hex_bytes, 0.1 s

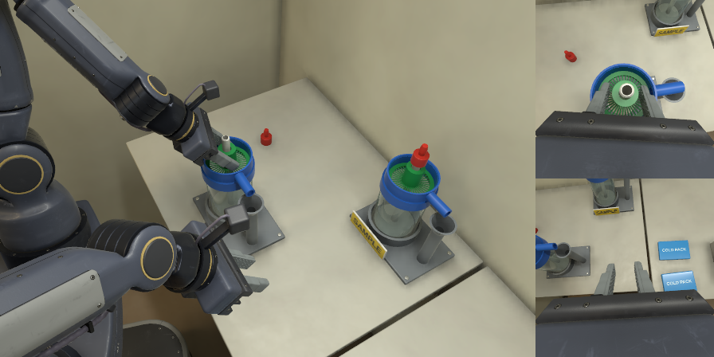R -16 582 293, 53 79 30, 49 0 -87, 30. L -72 675 603, 58 79 17, 28 0 -96, 48. Base. Camera 869, 1 78 63, 100 -1 0

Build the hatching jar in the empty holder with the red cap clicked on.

800800800800800800B9282A7F974A80080080090A800800800
